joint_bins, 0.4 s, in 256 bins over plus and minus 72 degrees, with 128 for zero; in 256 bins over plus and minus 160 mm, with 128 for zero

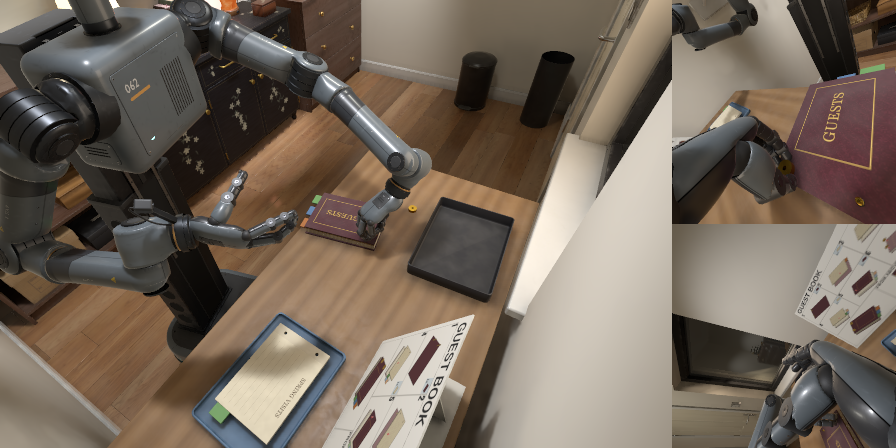R joints -33 22 8 134 -89 34 -127, 429 -171 364, 41 89 21, 87 -31 -38, 96, tips 17 -13 122, 29 106 123, 6 107 125, -18 107 121. L joints 62 23 -67 48 107 -82 -107, 573 76 47, 2 0 -100, 70 72 2, 18, tips 17 -30 123, 25 -64 124, 6 -65 125, -13 -40 67. Torso joints 742. Camera 712 -590 812, -24 64 -73, 95 29 -5

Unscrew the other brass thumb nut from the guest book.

128 128 128 128 128 128 128 255 128 128 128 128 128 128 128 128 128 128 128 128 120 148 126 159 130 156 169 1 131 106 115 127 140 123 128 139 122 128 128 124 128
